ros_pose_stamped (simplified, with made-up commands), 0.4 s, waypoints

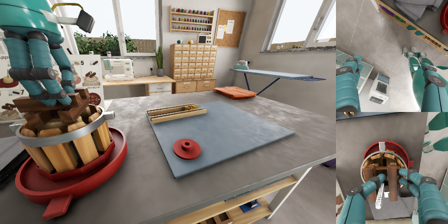R 468 -53 1008, -3 2 -100, -91 42 3, 28, tips 0 -23 145, 12 23 147, -12 22 147. L 276 391 1180, 0 0 -100, 0 -100 0, 126, tips 0 75 145, 12 -74 147, -12 -74 147. Base. Head -42 26. Camera 176 -62 1072, 67 -61 -44, -67 -74 0
right_pose: {position: {x: 0.4681, y: -0.0531, z: 1.0084}, orientation: {x: 0.538, y: -0.843, z: -0.015, w: 0.007}}
right_gripper: {position: 0.0280}
right_thumb: {thumb_x: 0.0000, thumb_y: -0.0228, thumb_z: 0.1455}
right_index: {index_x: 0.0115, index_y: 0.0225, index_z: 0.1471}
right_middle: {middle_x: -0.0115, middle_y: 0.0222, middle_z: 0.1469}
left_pose: {position: {x: 0.2755, y: 0.3915, z: 1.1804}, orientation: {x: -1.000, y: 0.000, z: 0.000, w: 0.002}}
left_gripper: {position: 0.1261}
left_thumb: {thumb_x: 0.0000, thumb_y: 0.0751, thumb_z: 0.1454}
left_index: {index_x: 0.0115, index_y: -0.0740, index_z: 0.1466}
left_middle: {middle_x: -0.0115, middle_y: -0.0740, middle_z: 0.1466}
base: {forward: 0.0000, left: 0.0000, turn_left: 0.000}
head: {pan: -0.738, tilt: 0.452}

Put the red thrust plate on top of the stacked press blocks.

right_pose: {position: {x: 0.4560, y: -0.0721, z: 1.0427}, orientation: {x: 0.527, y: -0.850, z: -0.015, w: 0.006}}
right_gripper: {position: 0.0276}
right_thumb: {thumb_x: 0.0000, thumb_y: -0.0229, thumb_z: 0.1454}
right_index: {index_x: 0.0115, index_y: 0.0221, index_z: 0.1471}
right_middle: {middle_x: -0.0115, middle_y: 0.0220, middle_z: 0.1468}
left_pose: {position: {x: 0.2753, y: 0.3916, z: 1.1808}, orientation: {x: -1.000, y: 0.000, z: -0.001, w: 0.002}}
base: {forward: 0.0000, left: 0.0001, turn_left: 0.000}
head: {pan: -0.737, tilt: 0.452}
